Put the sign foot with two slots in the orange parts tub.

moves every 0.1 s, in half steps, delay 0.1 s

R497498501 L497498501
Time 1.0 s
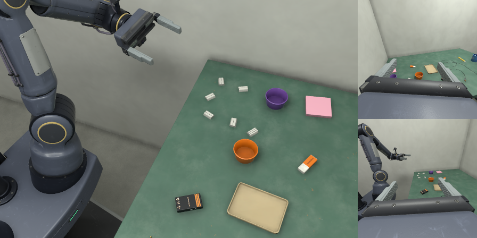C553 R456653280535507594594501465110e369619252 L483655425580507440440514421110e404599411

L509510496503502504500
L529528488506506510490
L550548481511510517500
L566564477514514521477
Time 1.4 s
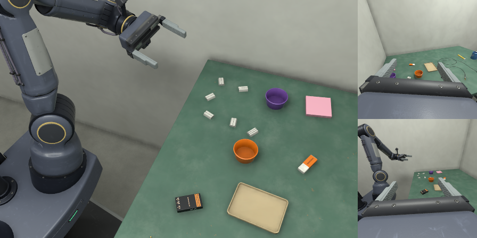C553 R456653280535507594594501465110e368618252 L489660422577515438436513424110e409599413

L574572478516514522500
L576574478516512522476
L574572479515512519500
L573572481515512519485
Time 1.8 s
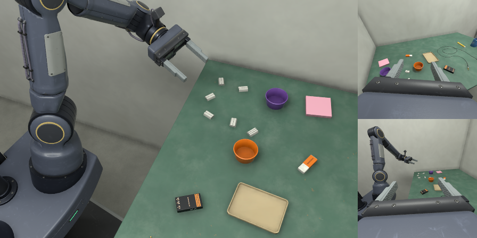C553 R456653280535507594594501465110e368618252 L506676418566533433427510433072e427603415

L574574484515510519500
L573576486513510518490
L571578485512510515500
L569578484511508514500
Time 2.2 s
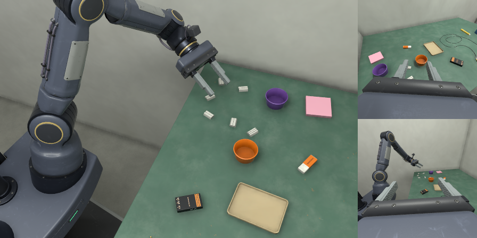C553 R456653280535507594594501465110e368618252 L519690414556547432421507439049e442608415

L566580485511508514500
L562582485511508514500
L556584484510506512500
L548582482509506509497
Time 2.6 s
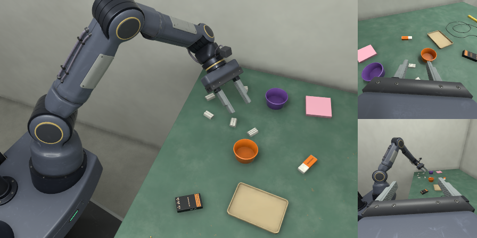C553 R456653280535507594594501465110e368618252 L535710410545558432416502446049e464623413

L534570486507504508497
L523556487504502505500
L512538490504500502500
L506528492502500501500
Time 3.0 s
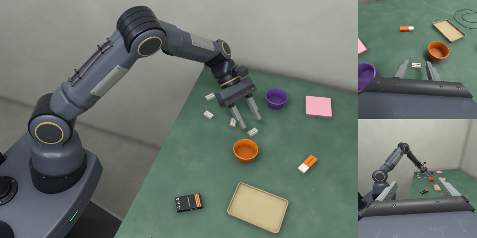C553 R456653280535507594594501465110e368618252 L541723407541563434415500448046e472632412

L503516495
hold
hold
hold
hold
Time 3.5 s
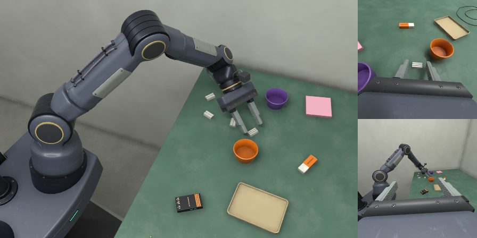C553 R456653280535507594594501465110e368618252 L542725407541563434415500448046e473634412

hold
L496496498
hold
L497496501
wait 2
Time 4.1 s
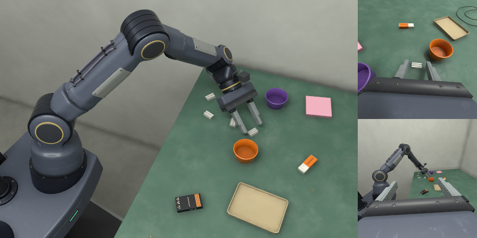C553 R456653280535507594594501465110e368618252 L542725407541563434415500448046e473634412

L500508496
L501518494500500500460
L500516496500500500460
L498504499500500500460
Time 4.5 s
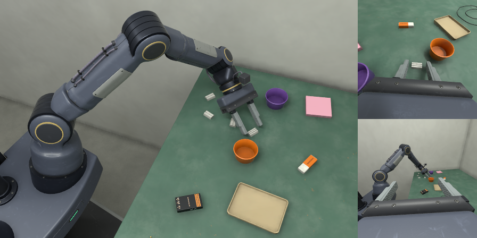C553 R456653280535507594594501465110e368618252 L542728406540563434415500448046e474635412

hold
L498496499500500500460
L498498499500500500470
hold
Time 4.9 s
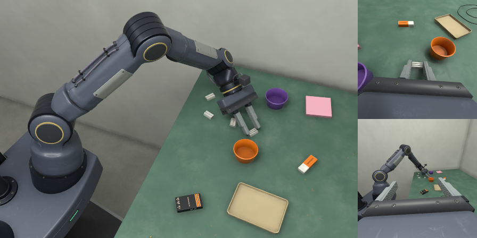C553 R456653280535507594594501465110e368618252 L542728406540563434415500448029e474635412

hold
L496470495509500505500
L495444488517500511500
L490436477526500515500e467440445
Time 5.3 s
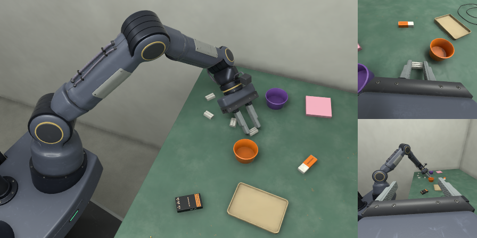C553 R456653280534507594594501465110e368618252 L542724405539566436415500448029e473633410

L484448469529500517500e468448436
L482460464533500519500e470456435
L483472462532500521500
L482482461532500521500
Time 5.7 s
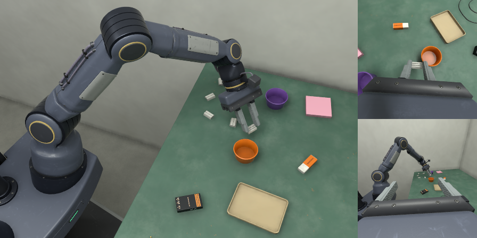C553 R456652280534507594594501465110e368618252 L539714398527585455415500448029e464620395

L480488460533500519500
L480496460533500519500
L482504461530500520500
L486512470525500517500
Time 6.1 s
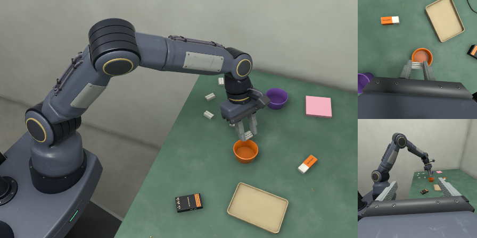C553 R456653280534507594594501465110e368618252 L535713389514596476415500447029e462618381

L489514478519500512500
L492508489511500505500
hold
hold
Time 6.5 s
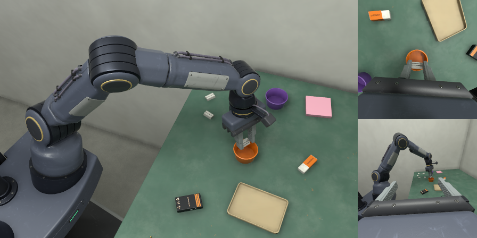C553 R456653280535507594594501465110e368618252 L534715386509598485415500447029e462620375

hold
hold
L500516500
L500534500
L500544500
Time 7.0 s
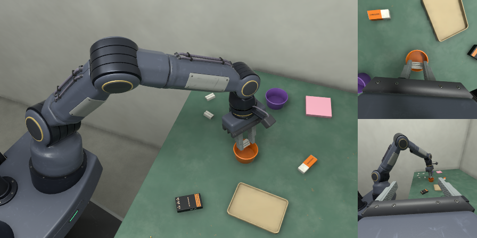C553 R456653280535507594594501465110e368618252 L534718386509598485415500447029e464621374

L499540502
L497528501
L497516501500500500510
L497508501500500500503
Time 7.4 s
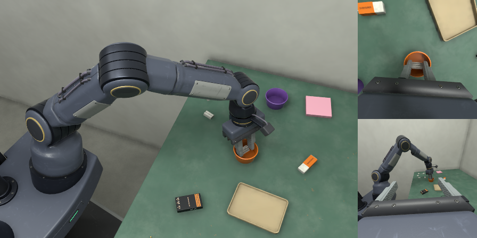C553 R456653280535507594594501465110e368618252 L534725386509598485415500447029e466624374

hold
hold
hold
hold
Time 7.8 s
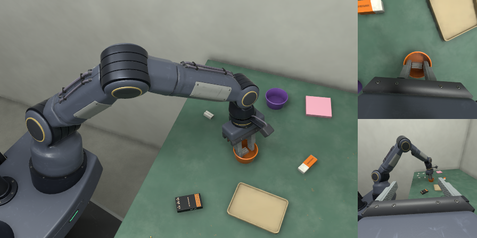C553 R456653280535507594594501465110e368618252 L534726386509598485415500447032e467624374

hold
hold
L498498499500500500492
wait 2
L499498502
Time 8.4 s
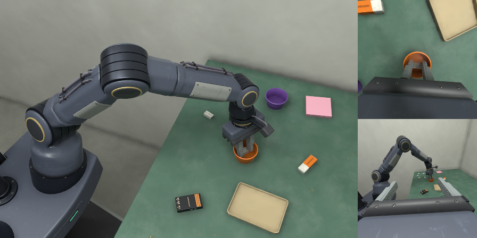C553 R456653280535507594594501465110e368618252 L534726386509598485415500447024e467624374

L499492502
L497482501
L497470501
L497460501
L498450499
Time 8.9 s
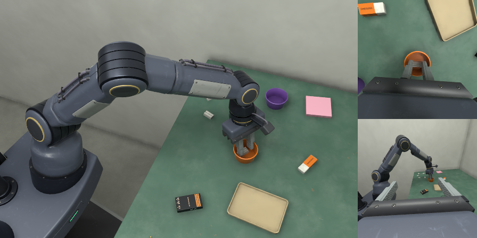C553 R456653280534507594594501465110e368618252 L534721386509598485415500447024e464622375

L498438499
L497430501494500495526
L492426503480502487500
L480428503469502482500
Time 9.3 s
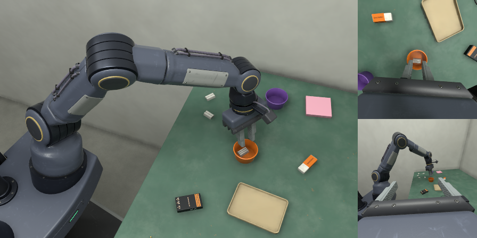C553 R456653280534507594594501465110e368618252 L534708386512598482415500447024e458615379

L471436503465500480500
L459444501466500478500
L447450502466500478500
L453462500472500484500
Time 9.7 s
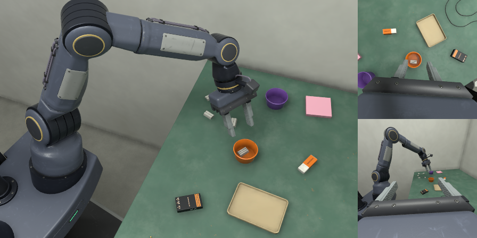C553 R456653280534507594594501465110e368618252 L527695387526587459415501448050e443605396

L477484502
R500500500
L500500500
hold
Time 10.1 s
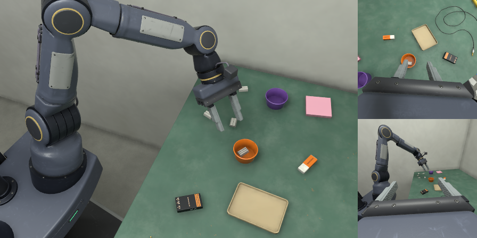C553 R456653280535507594594501465110e368618252 L522692387530582451415500448050e439604400

hold
hold
L496498503
hold
hold
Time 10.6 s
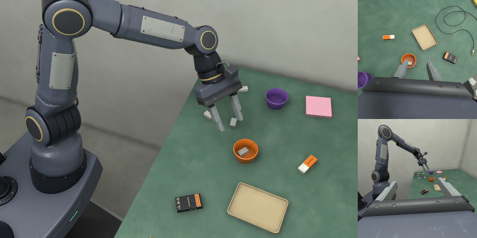C553 R456653280534507594594501465110e368618252 L522692387530582451415500448050e439604400

hold
hold
hold
hold
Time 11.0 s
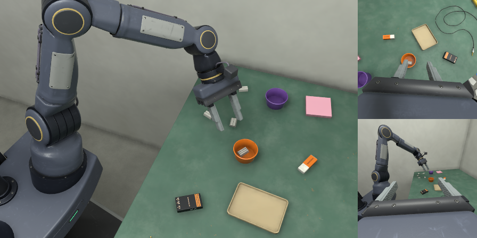C553 R456653280535507594594501465110e368618252 L522692387530582451415500448050e439604400

hold
hold
hold
hold
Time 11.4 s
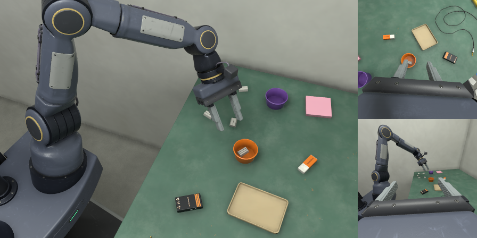C553 R456653280535507594594501465110e368618252 L522692387530582451415500448050e439604400

done
